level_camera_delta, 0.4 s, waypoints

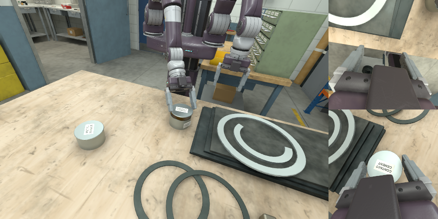R 102 349 494, 19 70 -69, -96 0 -27, 91. L 300 283 595, 0 100 0, -94 -1 35, 94. Camera 434, 5 59 80, 100 -8 0

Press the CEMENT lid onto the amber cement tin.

R498520502500501501489 L500500500
